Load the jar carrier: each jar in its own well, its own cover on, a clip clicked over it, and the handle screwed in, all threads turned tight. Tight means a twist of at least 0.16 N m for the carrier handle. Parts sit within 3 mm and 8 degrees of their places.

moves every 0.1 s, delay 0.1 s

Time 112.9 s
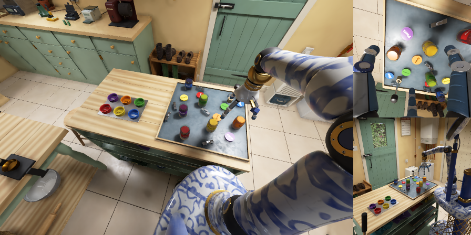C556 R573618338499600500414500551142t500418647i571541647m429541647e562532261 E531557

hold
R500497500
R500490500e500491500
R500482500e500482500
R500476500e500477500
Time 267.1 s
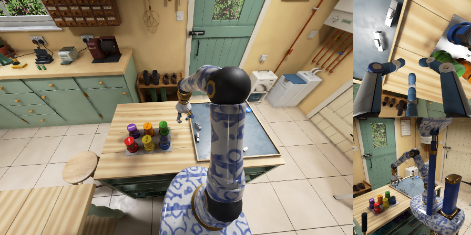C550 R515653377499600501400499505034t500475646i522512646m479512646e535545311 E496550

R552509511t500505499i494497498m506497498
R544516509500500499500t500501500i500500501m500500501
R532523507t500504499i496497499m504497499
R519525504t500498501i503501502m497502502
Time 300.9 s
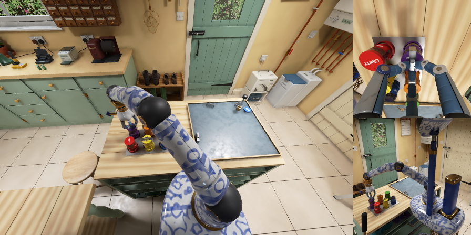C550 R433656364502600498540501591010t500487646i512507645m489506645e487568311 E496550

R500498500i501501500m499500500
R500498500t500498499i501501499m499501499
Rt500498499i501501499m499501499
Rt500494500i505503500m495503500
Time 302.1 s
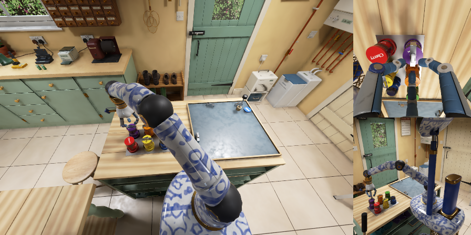C550 R435648364502600498540501591032t500476646i521512647m479512646e490564310 E496550

R529492498499486500500
R532498498500482499500
R535501498500482499500
R540504498500482500500
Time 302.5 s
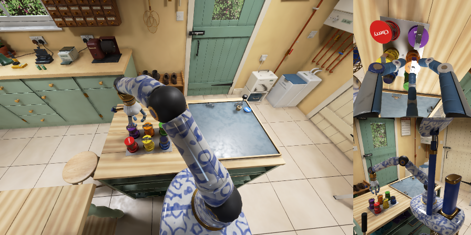C550 R447644363502600499524501597033t500475646i521512647m479513646e499555307 E496550

R544506498500482500500
R546508497500482500500
R547509497500481499500
R547509497500481499500
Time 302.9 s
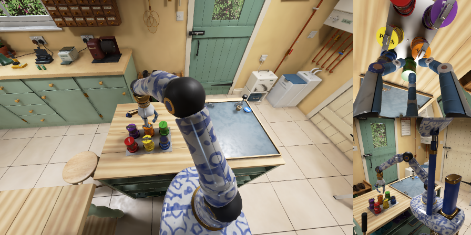C550 R465647363501600500497500600033t500475646i521512647m479513646e509547305 E496550

R547509497499482500500
R547509497499482500500
R547509497500482499500
R547509497500482499500
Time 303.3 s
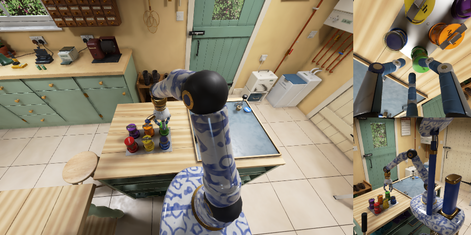C550 R485651361501600500470500595033t500475646i521512647m479513646e520543303 E496550

R547509497499481500500
R547509497499481500500
R547509497500482499500
R545509497500482499500
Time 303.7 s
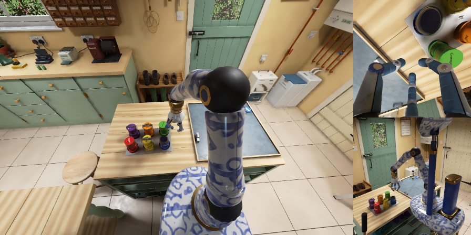C550 R505655360500600500445500584033t500475646i521512647m479513646e529540302 E496550

R542509498500482500500
R538510498500481500500
R535509498500482499500
R533510498499485499500
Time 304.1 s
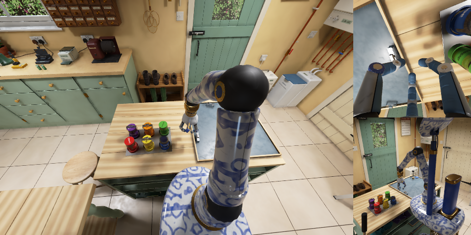C550 R523659359500600501425500566033t500475646i521512647m479513646e536539301 E496550

R530512498499489500500
R524514498500493500500
R517514499
R509509499
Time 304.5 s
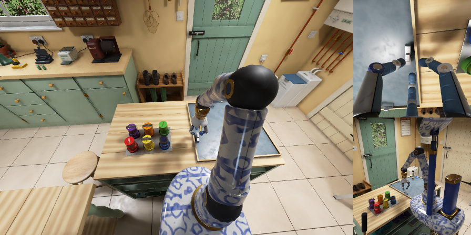C550 R536664358500600500415500552033t500475646i521512647m479513646e542541304 E496550

R503503500
hold
hold
R500500500
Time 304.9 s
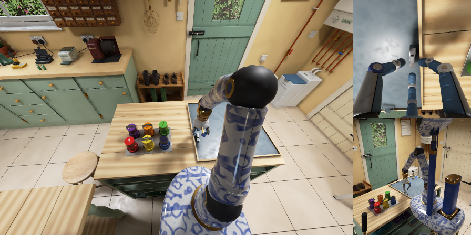C550 R538666358500600500414500552033t500475646i521512647m479513646e543542305 E496550

R500501500
R500508499500501500500
R500515499500502500500t500502500i497499500m502499500
R499518499t500508500i495497500m507496500
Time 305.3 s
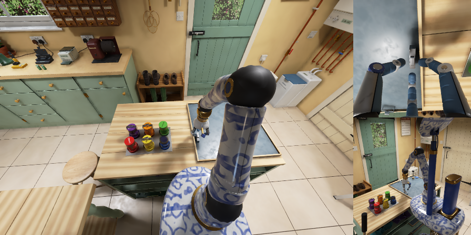C550 R538669358500600500415500553033t500475646i521512647m479513646e543542306 E496550

R499516499t500511500m509495500
R500510499t500505500i495497500m504497500
Rt500504500i495497500m504497500
R500500500t500503499i496497498m504497498
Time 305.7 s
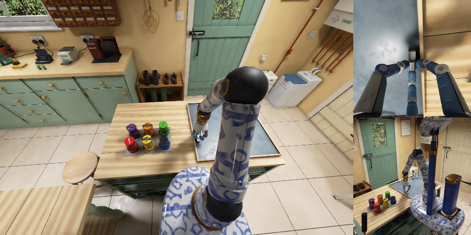C550 R538674358500600500415500553018t500484646i516509647m486509646e543545311 E496550

Rt500509496i489494494m512493494
Rt500512495i486492492m514492492
Rt500511495
hold
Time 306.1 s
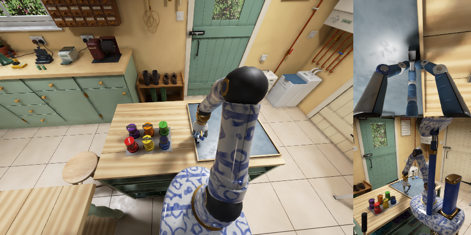C550 R538674358500600500415500553010t500487646i512507646m489507645e543545311 E496550

hold
R500488500i488493493
R498474500m511493494
R492462498
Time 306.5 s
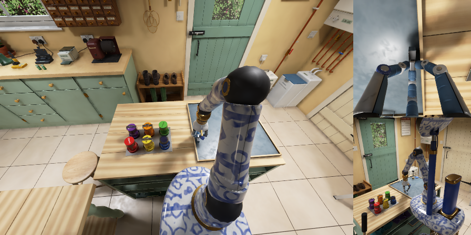C550 R538671358500600500415500553010t500487646i512507646m489507645e543544309 E496550

R484457497500501500500
R476462496499506500500t500510495i487492492m513492493
R471471495499511500500
R467479495500516500500m512493493
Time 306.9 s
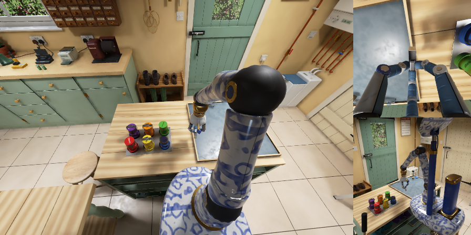C550 R530655356500600500419500558010t500487646i512507645m490506645e540538298 E496550

R464484494500518501500i488492493
R460488493500519501500
R457490493500519500500t500509495i489493493m510493493
R454491492500519500500i489493494m510493494
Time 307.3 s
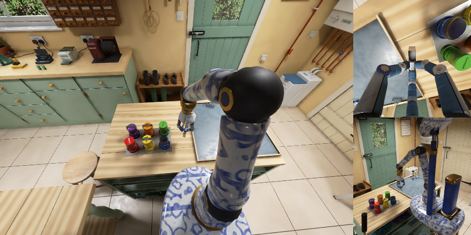C550 R514648354501600500437500577010t500487646i512507645m490506645e535535292 E496550

R452492492500519501500m510494494
R452493491500519501500t500511495i488492493m512493493
R452493492500519501500t500512494i486492492m513492492
R452493491500519501500
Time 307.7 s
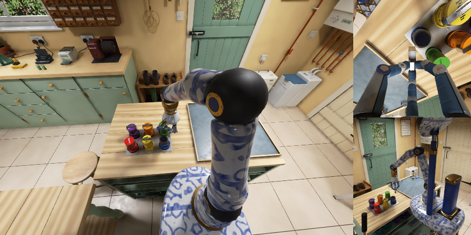C550 R494645350501600500460500592010t500487646i512507645m490506645e528536292 E496550

R452493491500519501500
R451493492500519501500t500511494i487492492
R451493492500519501500
R452492492500520501500i488492493m512493493
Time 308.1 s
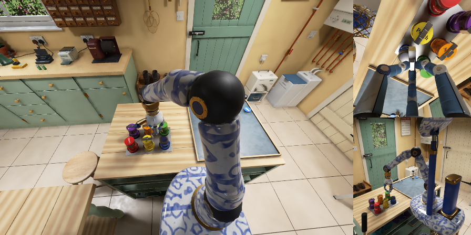C550 R473642347501600500487500599010t500487646i512507645m490506645e521538294 E496550

R453492491500520501500
R455494492500519501500
R458496493501519501500
R462499494501519501500
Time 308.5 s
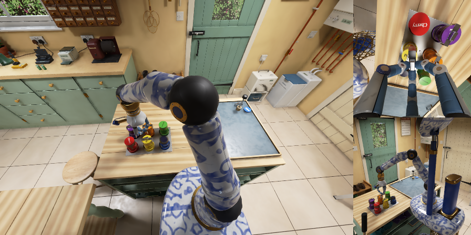C550 R454639343501600500516500599010t500487645i512507645m490506645e511541296 E496550

R466502494500518500500
R468507494500514500500
R471513495500509501500
R479517496
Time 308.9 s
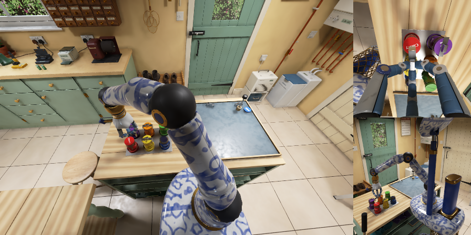C550 R439641340502600500538500592010t500487645i512507645m490506645e502547297 E496550

R488519498
R495512499
R499504499
hold
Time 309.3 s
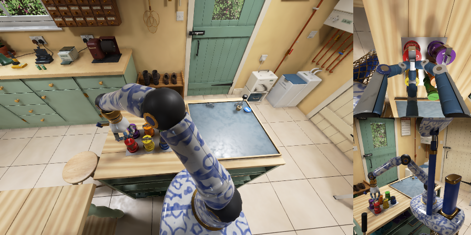C550 R434647339501600500540500592010t500487645i512507645m490506645e496551299 E496550

hold
R502503501500501500500
R504507501500502500500
R504510501
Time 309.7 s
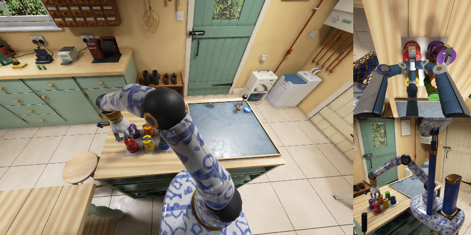C550 R435648340501600500541500591010t500487645i512507645m490506645e496551299 E496550

R502512501
R501513500
R501513500
R500511500
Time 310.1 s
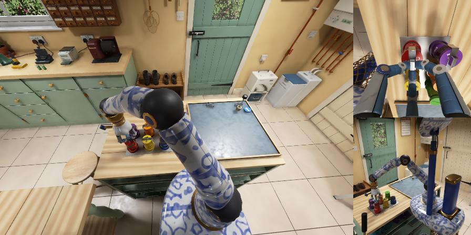C550 R436653340501600500542500591010t500487645i512507645m490506645e496552300 E496550

R500509500
R500509500
R500509500
R500513500t501512494i487491493m513492492
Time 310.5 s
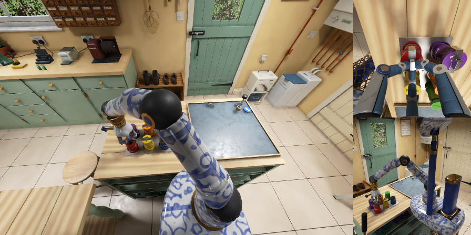C550 R435656340500600500542500591010t500487645i512507645m490506645e494553301 E496550

R500514500t500513493i484491490m515491490
R500510500t500514493i483491490m516491490
R500505500
R500501500m516491490
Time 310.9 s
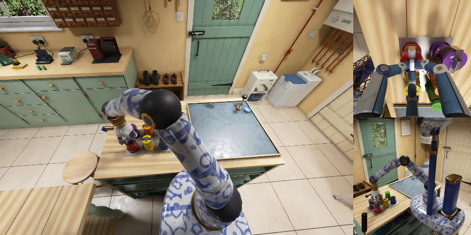C550 R435657340500600500542500591009t500487645i512506644m490506644e494553301 E496550

R500498500
R500494500
R500491500
hold
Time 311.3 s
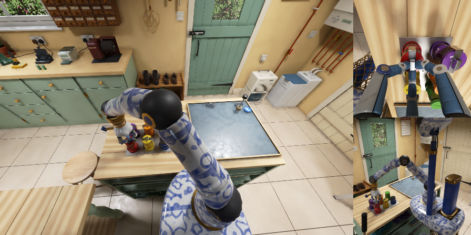C550 R436655340501600500542500591009t500488645i512507645m490506644e495553301 E496550

R500496500
Ri483489489
hold
hold
R501502500
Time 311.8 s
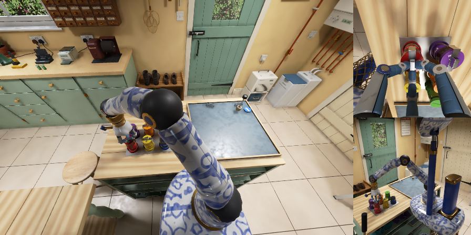C550 R436654340501600500542500591009t500488645i512507645m490506644e495552300 E496550

R501506500t500512494i484490490m515491491
R501505500t500505497i493496496m507496496
R500501500t500499500i500501500m500500499
R500498500i501501500m499500500
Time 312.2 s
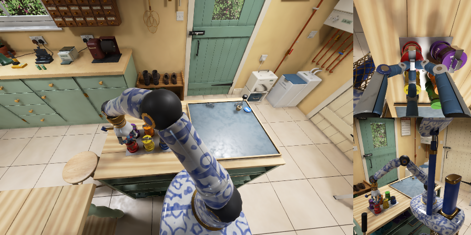C550 R436656340501600500542500591010t500487646i512507645m490506645e495553301 E496550

R500497500t500499500i501501500m499501500
Rt500498500i502500500m499501500
Rt500497500i503501500m497502500
Rt500492500i506503500m493503500
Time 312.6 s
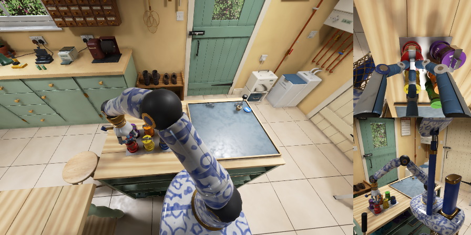C550 R436655340501600500542500591014t500485646i514508645m488508645e495553301 E496550

Ri505503501m493503501
hold
Ri502501501m497502501
hold
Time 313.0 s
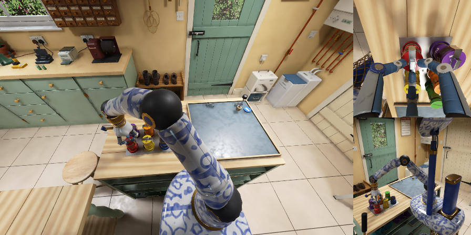C550 R436655340501600500542500591028t500477646i519511646m481510646e495553301 E496550

hold
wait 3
R501491501t500498500i502501500m498501500
R504482503
R513481511t500499501
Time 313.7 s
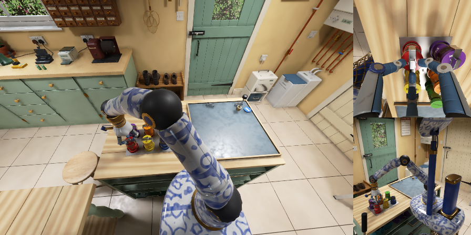C550 R436654340501600500542500591031t500476646i520512647m480512646e495552300 E496550

R522486521501501500500
R531491530501503500500
R537495535502504500500
R539498537502505500500
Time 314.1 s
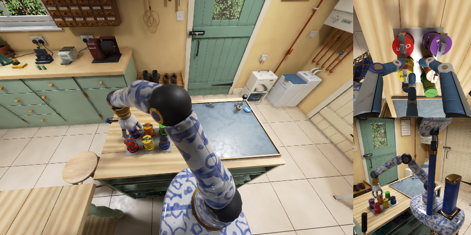C550 R444648348500600501543499590034t500475647i522512647m478513646e501549301 E496550

R539500538502504500500
R540502538502504500500
R540503537502504501500
R540503537502504501500
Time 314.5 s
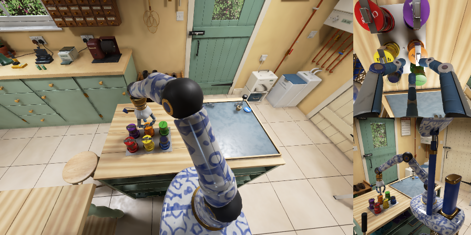C550 R461648364500600503549497587034t500475647i522512647m478513646e508549306 E496550

R539502537503503500500
R539502537502503500500
R539502537502504500500
R540503538502504500500
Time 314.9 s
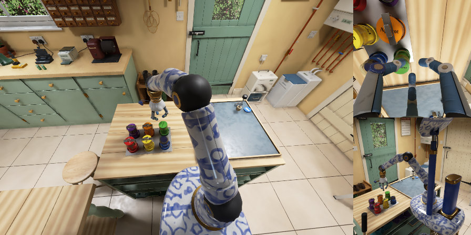C550 R477649380499600506553495584034t500475647i522512647m478513646e514550312 E496550

R539503538503504500500
R539502538503503500500
R539502537502503500500
R539503537502504500500
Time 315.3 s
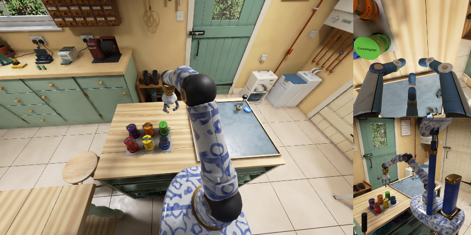C550 R494650396499600509558493581034t500475647i522512647m478513646e519555320 E496550

R539503537503504500500
R540503538503504500500
R540503538503504500500
R538506537503504500500
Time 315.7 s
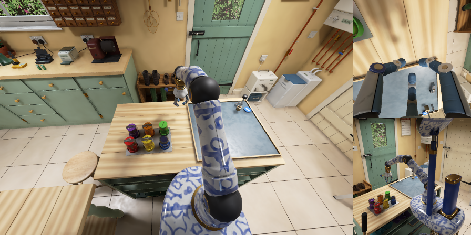C550 R511651413499599512563491578034t500475647i522512647m478513646e526563329 E496550

R537510535503504500500
R535516533502504500500
R530522530502502500500
R520523520
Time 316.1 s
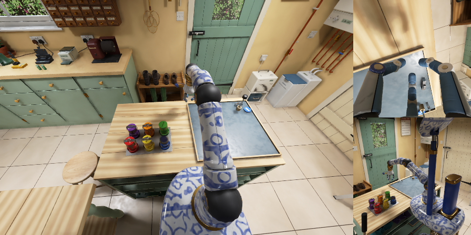C550 R527656428500599514567490573034t500475647i522512647m478513646e532577339 E496550

R510521510
R503512503
hold
hold
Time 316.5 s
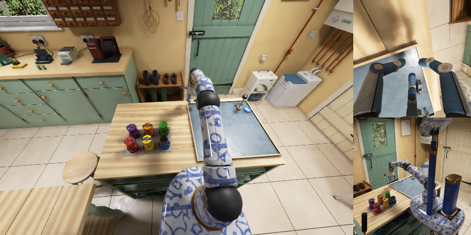C550 R533664433500599515567489573034t500475647i522512647m478513646e535588343 E496550

hold
hold
R500500500
B500497500
B500488500
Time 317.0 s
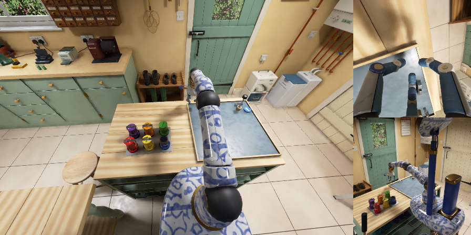C550 R532664433500599516567488573034t500475647i522512647m478513646e535587343 E496550

B500475500
B499463500
B499454500
B499450500
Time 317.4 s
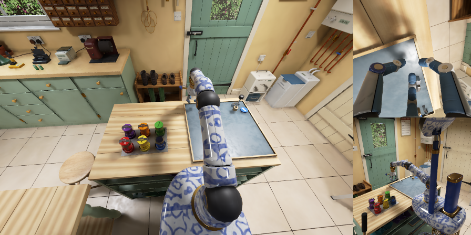C550 R532664433500599516567488573034t500475647i522512647m478513646e535587343 E496550

B499449500
B499450500
B499456500
B499466500
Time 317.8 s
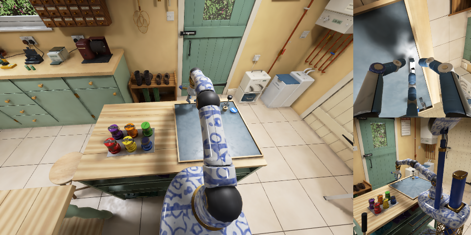C550 R532664433500599516567488573034t500475647i522512647m478513646e535587343 E496550

B500478500
hold
hold
hold
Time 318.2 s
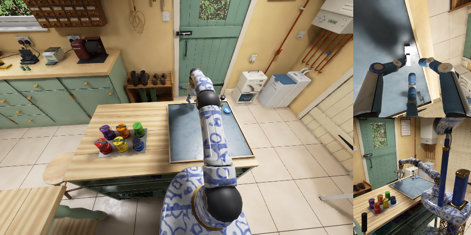C550 R532664433499599516567489573034t500475647i522512647m478513646e534587343 E496550

hold
hold
hold
hold
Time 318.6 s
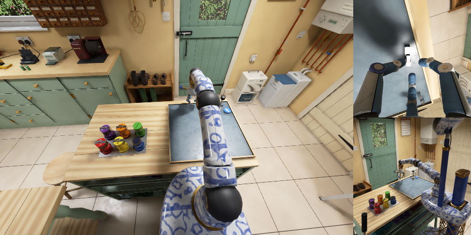C550 R532664433500599516567488573034t500475647i522512647m478513646e535587343 E496550

R499507498499500500500
R497515497
R497519498
R499519499t500504500i498499500m501499501
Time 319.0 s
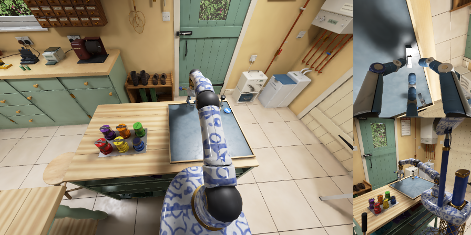C550 R532667433500599515567489573034t500475647i522512647m478513646e535588344 E496550

R500516499t500506500i493496500m506496501
R500511499t500506499i491495500m510495500
R500505500t500506500i495497500m505497500
Rt500505500i496498500m505497500
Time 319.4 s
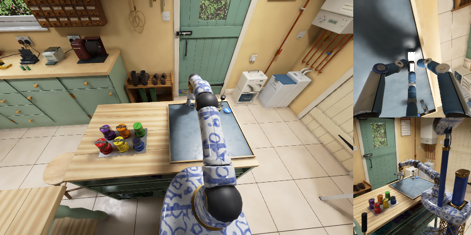C550 R531674432500599515567489573023t500481647i517509647m483510647e534590344 E496550

Rt500505498i495497497m505497497
Rt500510495i487493493m513492493
R500501500t500514492i481489488m519489488
Rt500510495i487492493m513493493
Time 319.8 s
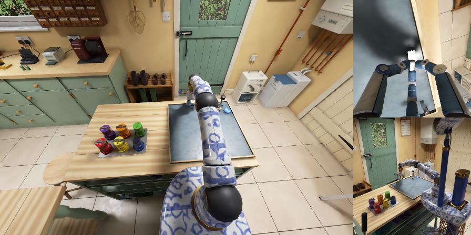C550 R531674432500599515567489573012t500486646i512507646m488507645e534591344 E496550

Rm512494494
hold
R500498500
R500490500
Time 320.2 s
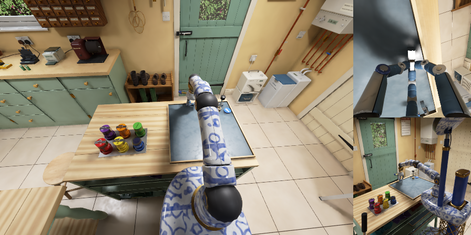C550 R532674432500599515567489573010t500487645i512507645m489506645e534591344 E496550

R498481498
R489477492
R479477484
R468479477500497500500
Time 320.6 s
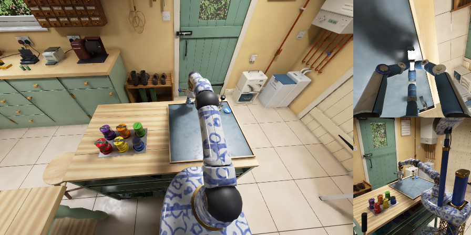C550 R530668431500599515567489573010t500487645i512507645m489506645e533586343 E496550

R461482472499495500500i486492493m513493493
R458485470499494500500
R457487469500495500500t500512494i485491490m514492491
R456488468500495501500t500513494i483489489m516491490
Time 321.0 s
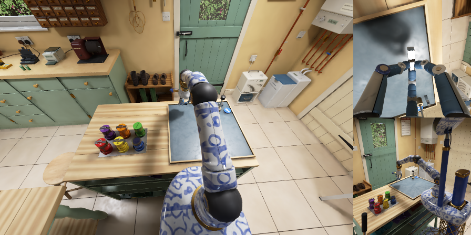C550 R514660420499599515563489577010t500487645i512506646m489506645e526571335 E496550

R456488468499495501500t500509496i488492493m511494494
R457489469499496500500
R457489469499496500500
R456489469500495500500i489493494
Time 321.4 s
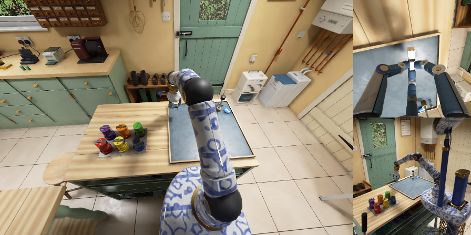C550 R496656407498599515558489581010t500486646i512506646m489506645e519561325 E496550

R457489469500495500500t500509496m510495495
R457489469499496500500i490493494
R457489469499496500500t500508496m509495495
R457489469500496500500
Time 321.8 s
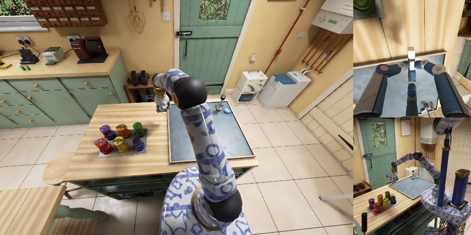C550 R477651393497599515552489585011t500486646i512506646m489506646e512555317 E496550

R456489468500495500500i491494495m508495496
R456490468500495500500t500507497
R457491469500495500500m508496496
R459493470500495501500i492494495
